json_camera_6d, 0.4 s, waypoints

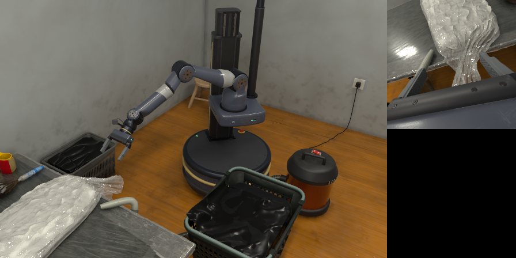R -403 123 1780, -48 83 -29, -82 -31 49, 110. Camera 1229, 2 -86 -52
{"arm": {"position": [-0.403, 0.123, 1.780], "rotation": [-0.314, -0.470, -0.825, -0.819, -0.306, 0.486], "gripper": 0.110}}

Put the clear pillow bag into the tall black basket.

{"arm": {"position": [-0.404, 0.210, 1.833], "rotation": [-0.314, -0.470, -0.825, -0.819, -0.306, 0.486], "gripper": 0.110}}
